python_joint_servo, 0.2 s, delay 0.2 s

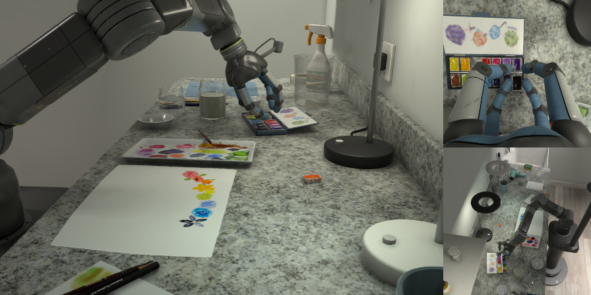R joints 3 55 81 86 96 -76 23, 518 394 61, 50 7 -86, -41 -86 -31, 29, tips 0 -22 146, 22 0 146, 0 22 146, -22 0 146. Camera 502 -658 322, -8 94 -32, 100 9 -1
arm.servo_j([0.046, 0.961, 1.407, 1.500, 1.683, -1.322, 0.408])
arm.gripper.move(0.029)
arm.move_thumb(0.000, -0.022, 0.146)
arm.move_index(0.022, 0.000, 0.146)
arm.move_middle(0.000, 0.022, 0.146)
arm.move_ring(-0.022, 0.000, 0.146)

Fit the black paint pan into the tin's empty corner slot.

arm.servo_j([0.074, 0.967, 1.413, 1.532, 1.675, -1.286, 0.440])
arm.gripper.move(0.026)
arm.move_thumb(0.000, -0.022, 0.147)
arm.move_index(0.023, 0.000, 0.146)
arm.move_middle(-0.003, 0.020, 0.145)
arm.move_ring(-0.020, 0.002, 0.145)
